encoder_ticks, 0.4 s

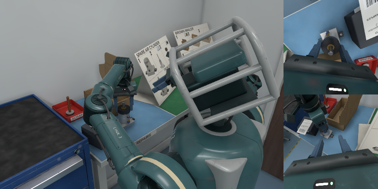R joints 79 79 -48 133 -87 65 21, 416 -213 1027, 63 47 -62, 60 -80 -1, 49. L joints 105 -10 -91 51 -76 97 27, 499 -95 935, 0 1 -100, 58 82 1, 57. Torso joints 253. Base. Camera -176 521 1493, 60 -65 -47, -73 -68 1
2947,2951,1504,3562,1062,2784,2291,49,3243,1937,1010,2634,1182,3148,2351,57,253,0,0,2048

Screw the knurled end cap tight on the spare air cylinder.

2947,2951,1504,3562,1063,2783,2290,49,3228,1940,1039,2639,1153,3159,1787,47,253,0,0,2048
